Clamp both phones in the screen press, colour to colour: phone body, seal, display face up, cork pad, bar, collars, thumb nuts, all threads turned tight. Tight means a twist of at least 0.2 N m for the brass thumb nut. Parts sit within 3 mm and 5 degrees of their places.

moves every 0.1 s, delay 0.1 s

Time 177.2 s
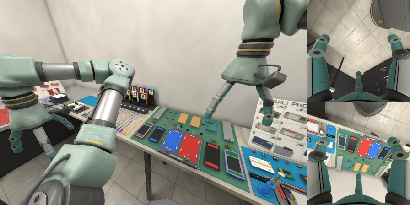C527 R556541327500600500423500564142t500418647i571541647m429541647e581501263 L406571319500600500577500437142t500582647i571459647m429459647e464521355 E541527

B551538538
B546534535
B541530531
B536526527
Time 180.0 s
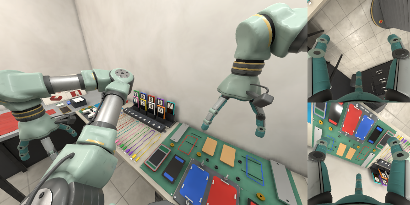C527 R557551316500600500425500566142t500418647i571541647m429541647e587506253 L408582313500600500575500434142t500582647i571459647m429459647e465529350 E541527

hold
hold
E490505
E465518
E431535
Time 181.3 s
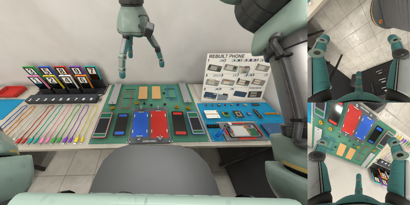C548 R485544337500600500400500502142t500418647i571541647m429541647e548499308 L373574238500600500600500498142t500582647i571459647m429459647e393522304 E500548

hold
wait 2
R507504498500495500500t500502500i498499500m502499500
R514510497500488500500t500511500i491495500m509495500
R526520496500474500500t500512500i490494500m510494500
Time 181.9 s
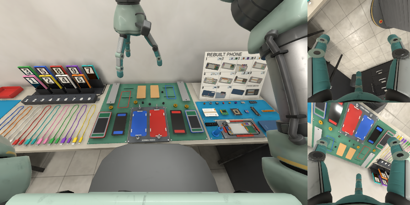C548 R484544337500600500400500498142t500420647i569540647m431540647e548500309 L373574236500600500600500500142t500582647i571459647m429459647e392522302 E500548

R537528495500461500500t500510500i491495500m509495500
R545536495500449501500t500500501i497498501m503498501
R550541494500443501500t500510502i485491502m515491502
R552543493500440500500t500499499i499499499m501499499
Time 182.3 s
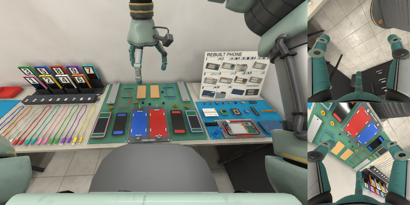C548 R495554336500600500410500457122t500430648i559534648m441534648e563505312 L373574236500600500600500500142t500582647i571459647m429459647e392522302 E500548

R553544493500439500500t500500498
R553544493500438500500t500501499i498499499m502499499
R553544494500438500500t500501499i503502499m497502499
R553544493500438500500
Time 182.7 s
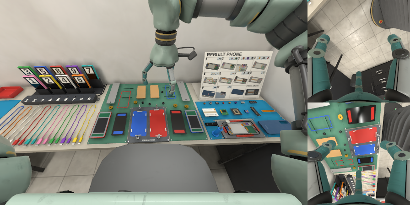C548 R511568334500600500456500410112t500433647i555531647m445531647e581513313 L373574236500600500600500500142t500582647i571459647m429459647e391522302 E500548

R553544493500438500500
R553544493500438500500t500499500
R553543494500438500500
R553544494500438500500
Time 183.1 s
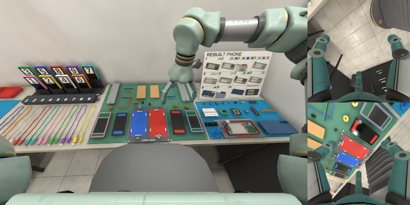C548 R528583332500600500523500403118t500433646i558533646m442533646e596521309 L373574236500600500600500500142t500582647i571459647m429459647e391522302 E500548

R552543494501438500500
R552544493501438500500
R552544493501438500500
R550544494500439500500
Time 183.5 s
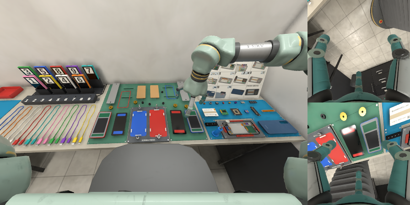C548 R544597331500600500579500439118t500432646i558533646m442534646e610528302 L373574236500600500600500500142t500582647i571459647m429459647e391522302 E500548

R545543494500443500500
R535538495500455500500
R524531496500469500500
R513522497500483499500
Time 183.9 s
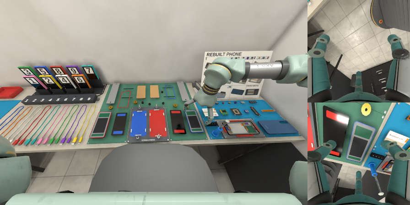C548 R558611329499600500600501493118t500432646i558533646m442534646e618535296 L373574236500600500600500500142t500582647i571459647m429459647e391522302 E500548

R506514499
R502507499
R500504499
hold
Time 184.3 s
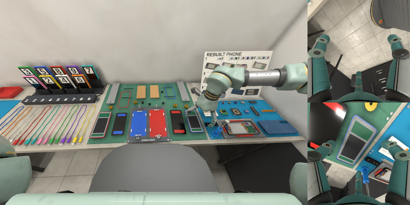C548 R560616329500600500600500504118t500432646i558533646m442534646e619536296 L373574236500600500600500500142t500582647i571459647m429459647e391522302 E500548

hold
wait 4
R500497499
hold
hold
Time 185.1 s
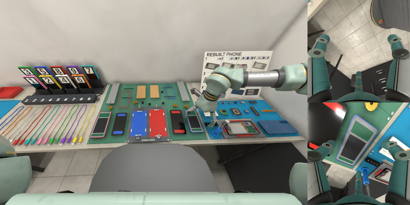C548 R560616329500600500600500504118t500432646i558533646m442534646e619536296 L373574236500600500600500500142t500582647i571459647m429459647e391522302 E500548

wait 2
R501499499
L500498499499501500500
L500496497498502501500
L500493496497503501500e502506504
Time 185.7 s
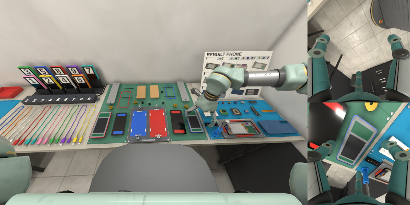C548 R560616329500600500600500504118t500432646i558533646m442534646e619536296 L373574236500600499600500499142t500582647i571459647m429459647e391522303 E500548

L500490494496505502500e501508505
L500487493494506502500e501511505
L500484492492508503500e501513505
L500481492491509503500e502515507
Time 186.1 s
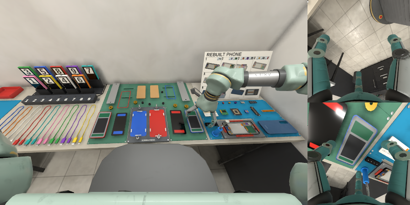C548 R560616329500600500600500504118t500432646i558533646m442534646e619537296 L372571234498600493600502493142t500582647i571459647m429459647e391525304 E500548

L500478491489511503500e502517508
L501475491487513503500e501520507
L501472492485515503500e502523509
L502469494483516502500e502526509
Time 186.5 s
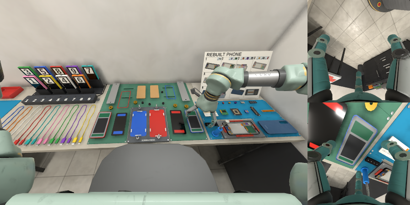C548 R560616329500600500600500504118t500432646i558533646m442534646e619536296 L372563231492598481598504480142t500582647i571459647m429459647e391530305 E500548

L503466497482517502500e503526509
L505463499480518501500e501530508
L507461503478519500500e502532508
L509460506475520499500e502534506
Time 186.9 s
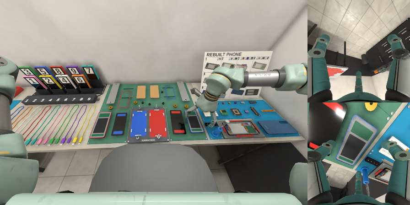C548 R560616329500600500600500504118t500432646i558533646m442534646e619537296 L373552231485591462592499460142t500582647i571459647m429459647e391539308 E500548

L510460511473520498500e504537507
Re499499501 L512460517471520497500e502540506
L515461522469520495500e503543504
L517462528467520494500e502543501
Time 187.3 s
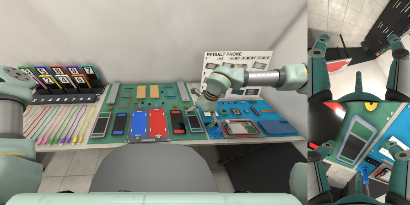C548 R560616329500600500600500504118t500432646i558533646m442534646e619536296 L377539235476576440581481444142t500582647i571459647m429459647e392550309 E500548

L520465534464520493500e501547498
L523468540462518493500e501549496
L527473545460515494500e501550493
L529479546460510499500e498549488
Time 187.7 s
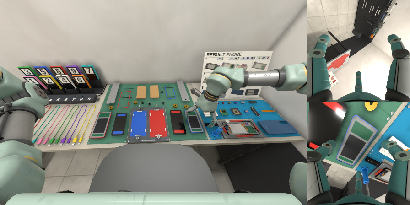C548 R560616329500600500600500504118t500432646i558533646m442534646e619536296 L383528246466549420566452443142t500582647i571459647m429459647e391565308 E500548

L531485546462505506500e494547483
L532490543466500517500e488542477
L533494539471497530500e482536472
L533498534476497543500e477529467
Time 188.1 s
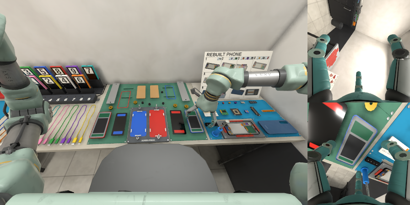C548 R560616329500600500600500504118t500432646i558533646m442534646e619536296 L393523261460509409572442463142t500582647i571459647m429459647e388579301 E500548

L535502529480498553500
L537506523483498561500
L545511515486494565500
L555518505491482564500e456479453
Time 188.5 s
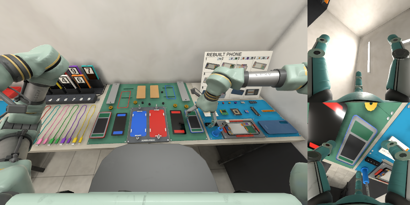C548 R560616329500600500600500504118t500432646i558533646m442534646e619536296 L405523269471467410596490473142t500582647i571459647m429459647e377584288 E500548

L565529499502465555500e458463457
L567540501518452541500e464452465
L561548509533450525500e475450478
R500499499 L549550518544457512500e484454488
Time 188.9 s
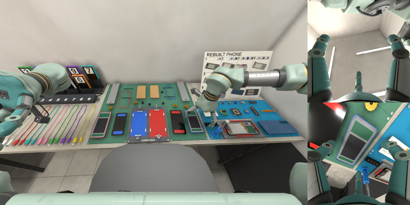C548 R560616329500600500600500504118t500432646i558533646m442534646e619536296 L427534270528474408590540516142t500582647i571459647m429459647e365571276 E500548

L538547524548469504500e493460499
L529542526547481500500e498464505
L522538526545491499500e502467510
L517535526542498500500e505469514
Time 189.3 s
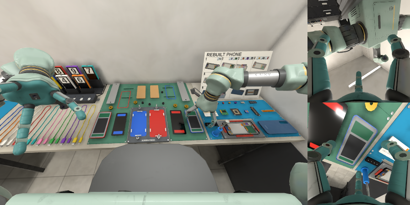C548 R560616329500600500600500504118t500432646i558533646m442534646e619536296 L439550279554520418579523557142t500582647i571459647m429459647e363559276 E500548

Re499500501 L512532526540503501500e507469514
L508529527538506502500e507469513
L503525528536508503500e507466510
L499522529535509504500e507467508
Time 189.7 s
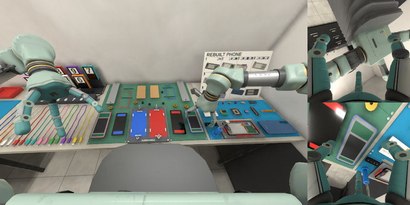C548 R560616329500600500600500504118t500432646i558533646m442534646e619536296 L442561288550553432581499558142t500582647i571459647m429459647e365549280 E500548

L495519530534510505500e507468506
L492515531532511506500e507470505
L489512532531512508500e507468503
L486509531529512509500e507469501
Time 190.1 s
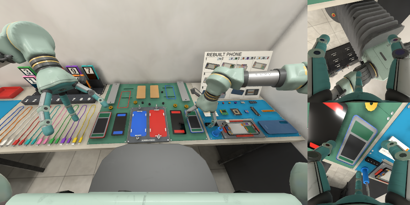C548 R560616329500600500600500504118t500432646i558533646m442534646e619536296 L439568299539577450588485545142t500582647i571459647m429459647e367539281 E500548

L484505530527512509500e507469499
L482502529524512509500e506471497
L481499527522512510500e505474496
L481497525520512510500e505476496
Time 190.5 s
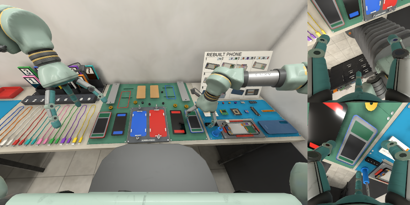C548 R560616329500600500600500504118t500432646i558533646m442534646e619536296 L433570309525592470595484528142t500582647i571459647m429459647e368529279 E500548

L481495523519511510500e505479496
L482493522517510510500e504480495
L482492519515509509500e504482495
L484491517513508509500e504483495
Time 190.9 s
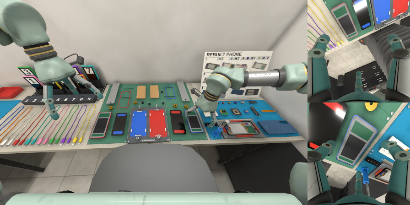C548 R560616329500600500600500504118t500432646i558533646m442534646e619536296 L427569317512598486598490514142t500582647i571459647m429459647e369523277 E500548

L485491514511507508500e504486496
L487492512509506507500e504488497
L489493509507505506500e503490497
L491494507505504505500
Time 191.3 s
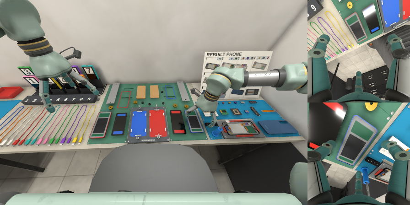C548 R560616329500600500600500504118t500432646i558533646m442534646e619536296 L422567322503600496600497506142t500582647i571459647m429459647e370519276 E500548

L493495504504503504500
L496496502
hold
hold
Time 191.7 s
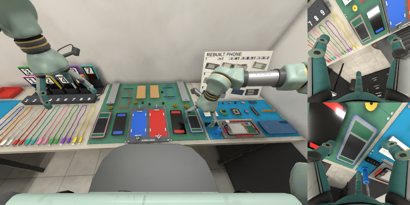C548 R560616329500600500600500504118t500432646i558533646m442534646e619536296 L420566323500600500600500504142t500582647i571459647m429459647e370517275 E500548

hold
hold
hold
L501498498
hold
hold
L500498498
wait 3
R502504500 L501506499t500495500i496503500m504503500
R503511500 L501515499
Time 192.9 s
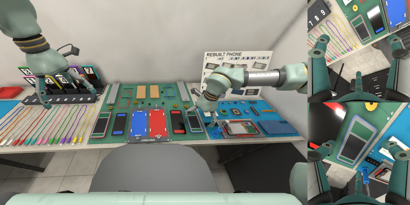C548 R560616329500600500600500504118t500432646i558533646m442534646e619536296 L420565323500600500600500504142t500582647i571459647m429459647e370517275 E500548

R503518500 L501531499t500495500i496502500m504502500
R502522500 L500544499t500497500i496502500m504502500
R500519500501500501500 L500556499t500497500
R500515499 L500562499t500498501i495503501m505503501
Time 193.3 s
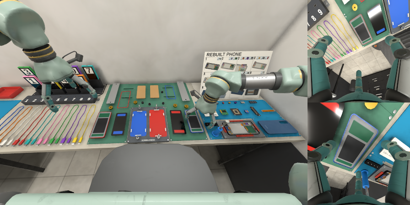C548 R561622329500600500600500504118t500432646i558533646m442534646e619540297 L420576323500600499600500504134t500575647i565463647m435463647e368523276 E500548

L500566499t500489502i484509503m516509503
R500503499500500500500 L500566499t500499501i497502501m503502501
R500500499 L500564499t500492501i490506501m510506501e497527508
L500560499501500499500t500505498i509495497m491495497
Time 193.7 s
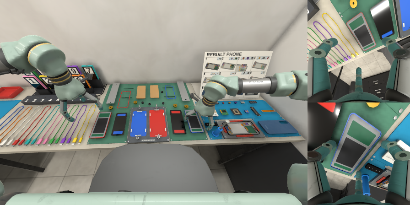C548 R561625329500600500600500504118t500432646i558533646m442534646e619541297 L420597323500600499600500504116t500570648i556468649m444468649e367534279 E500548

L501550499i508495498m492495498
L501538498
L501525498501500500500
L500515499
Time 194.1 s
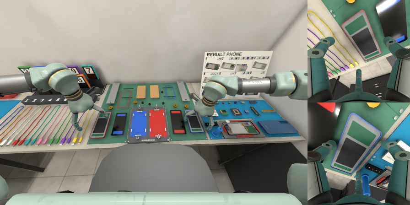C548 R561625329500600500600500504118t500432646i558533646m442534646e619541297 L420613323500600500600500504130t500573647i563464647m437464647e366540280 E500548

L500508499
hold
hold
hold
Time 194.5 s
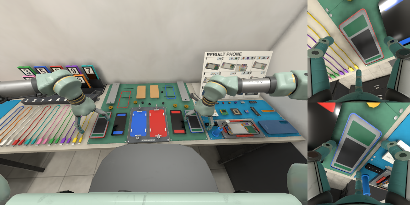C548 R561625329500600500600500504118t500432646i558533646m442534646e619541297 L420616323500600500600500504131t500573646i564463647m436463647e366541281 E500548

hold
Rt500510500i492496500m508496500
Rt500514500i489494500m511494500
Ri489494500m511494500
Rt500494500i489494500m511494500
